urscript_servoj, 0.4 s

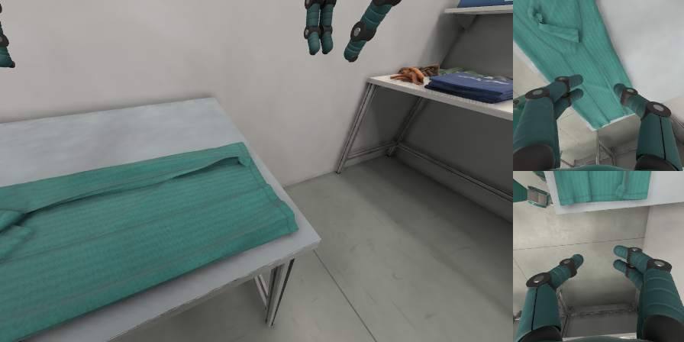R joints 88 46 -57 93 89 -102 44, 479 -107 390, 2 1 -100, 93 36 3, 44, tips 0 -31 146, 12 30 147, -12 30 146. L joints 68 81 -44 114 -84 98 40, 406 313 382, 3 0 -100, 98 -17 3, 44, tips 0 31 146, 12 -30 147, -12 -30 146. Torso joints 485. Base. Head 0 40. Camera 194 0 406, 76 0 -64, 0 -100 0
servoj([1.5364, 0.7970, -1.0010, 1.6237, 1.5617, -1.7768, 0.7692]) # right
rq_move(167) # right
set_thumb([0.000, -0.031, 0.146]) # right
set_index([0.012, 0.030, 0.147]) # right
set_middle([-0.012, 0.030, 0.146]) # right
servoj([1.1789, 1.4081, -0.7762, 1.9896, -1.4733, 1.7083, 0.6934]) # left
rq_move(166) # left
set_thumb([0.000, 0.031, 0.146]) # left
set_index([0.012, -0.030, 0.147]) # left
set_middle([-0.012, -0.030, 0.146]) # left
set_torso([0.485])
set_base([0.000, 0.000, 0.0000])
set_head([-0.0001, 0.6999])

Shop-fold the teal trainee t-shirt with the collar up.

servoj([1.5402, 0.7903, -1.0033, 1.6208, 1.5612, -1.7794, 0.7733]) # right
servoj([1.1724, 1.4161, -0.7738, 1.9909, -1.4724, 1.7014, 0.6868]) # left
set_index([0.012, -0.029, 0.147]) # left
set_base([0.008, -0.029, -0.1040])
set_head([0.0000, 0.6988])
